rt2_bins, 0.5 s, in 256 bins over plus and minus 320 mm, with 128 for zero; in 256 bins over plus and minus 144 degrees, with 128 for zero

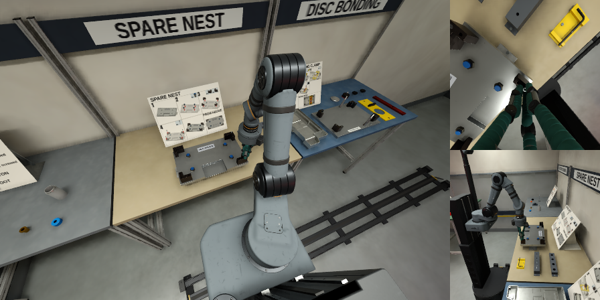R 464 -101 105, 0 0 -100, -1 -100 0, 9. Base. Head -17 52. Camera 13 147 785, 59 -18 -78, -29 -96 0

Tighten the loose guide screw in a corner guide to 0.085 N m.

0 128 128 128 128 128 133 217 128 128 128 128 128
